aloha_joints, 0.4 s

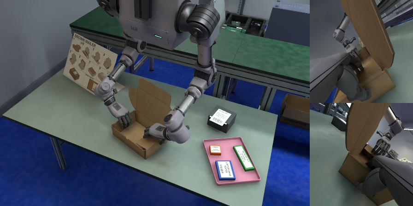R joints -35 0 105 50 -75 -104, 122 -122 28, 1 19 -98, 4 98 19, 11, tips 16 39 122, 22 66 124, 5 64 125, -12 63 121, -32 65 109. L joints -29 -2 109 50 -91 -104, 151 101 71, -4 -27 -96, 15 95 -28, 56, tips 15 -11 125, 24 -82 125, 5 -83 125, -14 -83 122, -36 -83 110. Torso joints 657. Base. Camera 948 609 1112, -64 -41 -65, -56 83 1
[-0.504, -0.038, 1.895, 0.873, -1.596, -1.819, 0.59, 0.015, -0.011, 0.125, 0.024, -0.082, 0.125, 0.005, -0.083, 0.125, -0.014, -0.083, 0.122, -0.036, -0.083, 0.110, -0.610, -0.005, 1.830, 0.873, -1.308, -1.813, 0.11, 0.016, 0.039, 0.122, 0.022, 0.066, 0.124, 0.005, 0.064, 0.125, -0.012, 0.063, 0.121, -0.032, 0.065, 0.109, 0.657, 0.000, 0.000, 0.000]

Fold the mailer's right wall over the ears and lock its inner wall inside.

[-0.501, -0.051, 1.886, 0.835, -1.587, -1.829, 0.52, 0.015, -0.016, 0.124, 0.024, -0.077, 0.125, 0.005, -0.083, 0.125, -0.014, -0.078, 0.122, -0.035, -0.080, 0.110, -0.610, -0.005, 1.828, 0.874, -1.307, -1.813, 0.00, 0.018, 0.065, 0.109, 0.021, 0.056, 0.121, 0.005, 0.051, 0.120, -0.012, 0.061, 0.120, -0.032, 0.065, 0.109, 0.657, 0.000, 0.000, 0.000]
